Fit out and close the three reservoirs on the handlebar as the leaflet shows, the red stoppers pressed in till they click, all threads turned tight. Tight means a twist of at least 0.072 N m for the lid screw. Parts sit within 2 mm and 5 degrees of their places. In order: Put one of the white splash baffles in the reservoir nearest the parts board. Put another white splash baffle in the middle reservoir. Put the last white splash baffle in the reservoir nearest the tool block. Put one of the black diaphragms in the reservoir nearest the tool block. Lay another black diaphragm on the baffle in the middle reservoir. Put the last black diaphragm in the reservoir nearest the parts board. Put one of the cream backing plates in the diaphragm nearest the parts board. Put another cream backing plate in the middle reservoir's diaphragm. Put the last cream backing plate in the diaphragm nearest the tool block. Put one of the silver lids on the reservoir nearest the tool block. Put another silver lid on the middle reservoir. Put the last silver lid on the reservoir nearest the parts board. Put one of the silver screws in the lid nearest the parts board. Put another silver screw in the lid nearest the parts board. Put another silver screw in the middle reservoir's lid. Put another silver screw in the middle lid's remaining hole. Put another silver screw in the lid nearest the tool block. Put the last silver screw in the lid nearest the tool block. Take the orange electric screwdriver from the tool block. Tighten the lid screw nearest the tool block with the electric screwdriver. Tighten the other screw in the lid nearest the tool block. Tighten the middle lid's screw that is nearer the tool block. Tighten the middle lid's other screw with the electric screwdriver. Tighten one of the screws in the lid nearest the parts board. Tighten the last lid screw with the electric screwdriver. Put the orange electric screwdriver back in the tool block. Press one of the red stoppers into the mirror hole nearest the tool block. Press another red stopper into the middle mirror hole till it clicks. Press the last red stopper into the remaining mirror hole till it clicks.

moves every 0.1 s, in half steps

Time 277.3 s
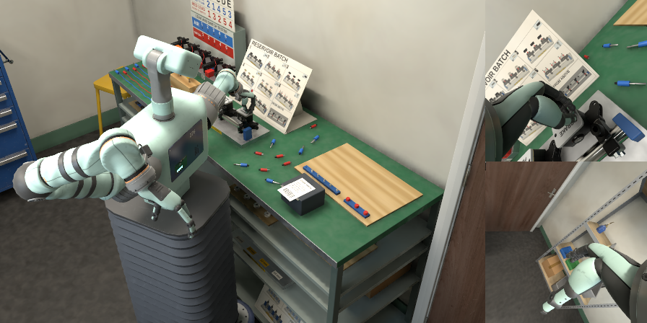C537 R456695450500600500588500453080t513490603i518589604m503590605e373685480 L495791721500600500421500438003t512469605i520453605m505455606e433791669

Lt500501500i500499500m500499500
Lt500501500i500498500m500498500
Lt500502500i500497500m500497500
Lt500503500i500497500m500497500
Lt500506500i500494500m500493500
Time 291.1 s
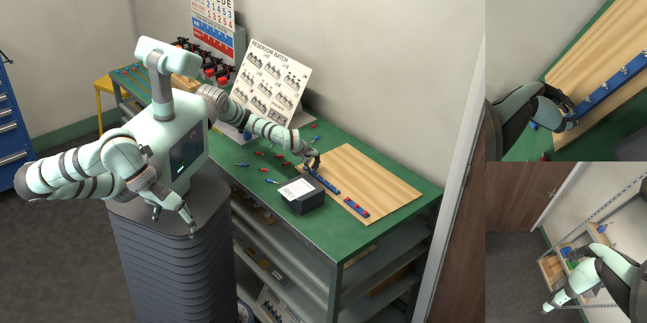C537 R456695450500600500588500453080t513490603i518589604m503590605e373685480 L554813645501600500422501437017t513475604i520446606m505446606e488780688

hold
Lt500498500i500505499m500504499
L500498500t500496500i500507499m500506499
Lt500496500m500505500
Lt500496500i500505500m500504500
Lt500496500i500504500m500504500
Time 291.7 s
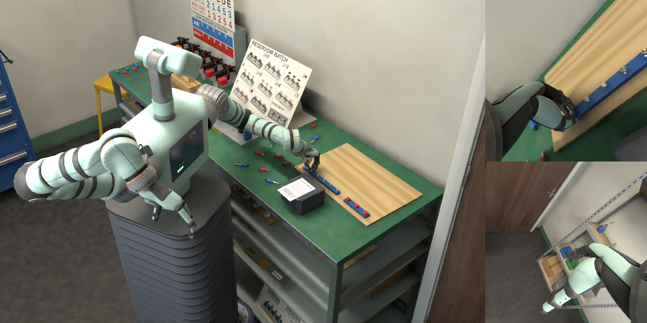C537 R456695450500600500588500453080t513490603i518589604m503590605e373685480 L554813645501600500422501437007t513471604i520452605m505452605e488780687

Lt500496500i500504500m500505500
Lt500501500i499500500m500505500
Lt500499500i499501500m500500499
L498496501m500498499
L498494501m500498500
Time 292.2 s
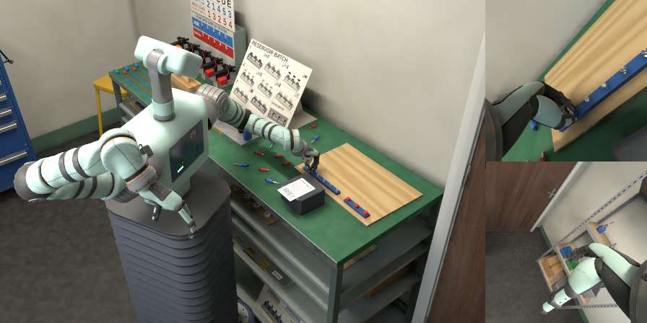C537 R456695450500600500588500453080t513490603i518589604m503590605e373685480 L554813645501600500422501437004t513471605i520454606m505455605e488780687

L498492501t500498499
L498490501
L498490501
L498492501t500499500
hold
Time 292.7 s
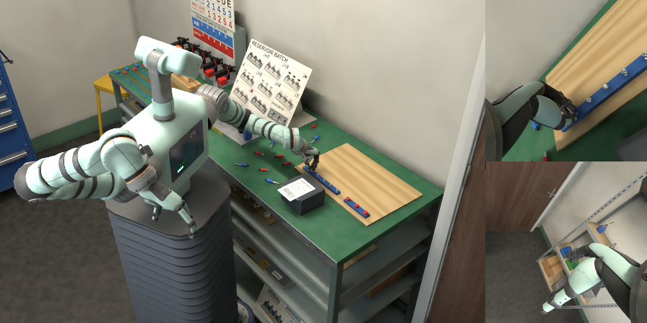C537 R456695450500600500588500453080t513490603i518589604m503590605e373685480 L554811645501600500422501437004t513470604i520454606m505453605e488780687

hold
hold
Li500501499
hold
hold
